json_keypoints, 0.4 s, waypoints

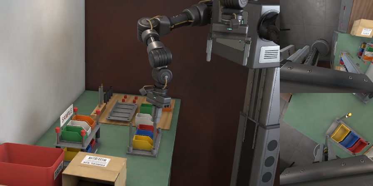R 479 2 182, 10 3 -99, 30 -95 0, 11. L 401 369 546, 0 0 -100, 76 -65 0, 110. Base. Camera 1140 1410 840, -36 -87 -33, -93 37 4
{"right": {"points": [466.9, -2.1, 301.1, 474.1, 16.7, 181.8, 483.5, -13.0, 181.7]}, "left": {"points": [401.0, 368.7, 666.3, 450.2, 326.8, 546.1, 351.0, 410.8, 546.5]}, "base": [0.0, 0.0, 0.000]}

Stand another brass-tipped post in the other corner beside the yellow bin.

{"right": {"points": [466.4, -1.2, 295.7, 475.2, 12.4, 176.4, 481.3, -7.0, 176.3]}, "left": {"points": [400.7, 369.8, 666.1, 449.8, 327.7, 545.9, 350.7, 411.8, 546.3]}}
